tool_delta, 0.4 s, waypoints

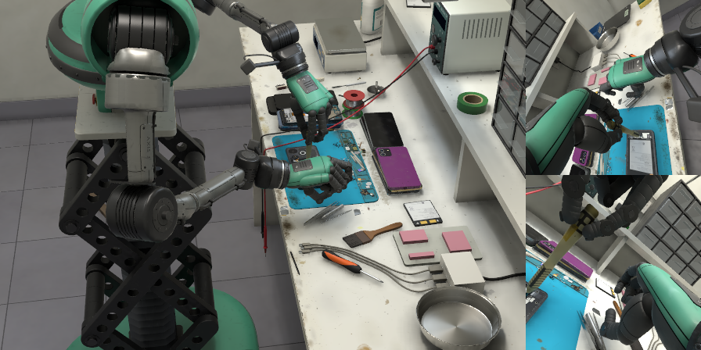R 151 1073 1443, 61 79 8, 78 -62 11, 16, tips 17 25 106, 17 68 107, 6 44 74, -10 41 66, -21 39 60. L 87 994 1540, 5 100 2, -60 1 80, 5, tips 15 -38 124, 24 -57 125, 6 -58 124, -11 -43 56, -22 -42 51. Base. Camera 1888, -1 58 81, 100 1 0

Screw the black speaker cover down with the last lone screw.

R500500500t500499501i500500500m500500500r500500500l500500500 L500497500497497400495t501489496i498505498m500504499r500500500l500500500 B500500500
